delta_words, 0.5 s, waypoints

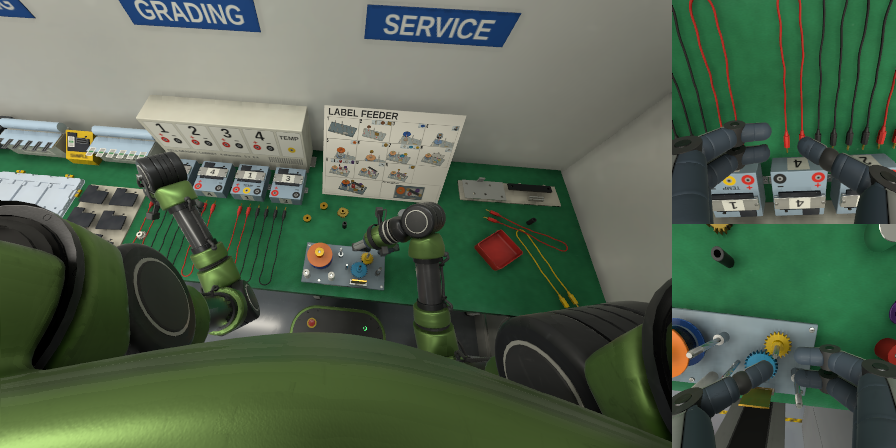R 113 699 241, -3 100 7, 99 2 10, 18, tips 0 -19 130, 12 17 131, -12 16 130. L -449 666 351, 0 100 0, -97 0 25, 24, tips 0 21 130, 12 -20 131, -12 -20 130. Base. Camera 785, 0 91 42, 100 0 0

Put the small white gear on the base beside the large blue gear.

R right 96 up 11 away 53 tipnear 3 cw 32 open 1t500500500i500500500m500501500 L left 122 down 53 near 18 ccw 35 close 1t500500500i500500500m500500500 B500500500
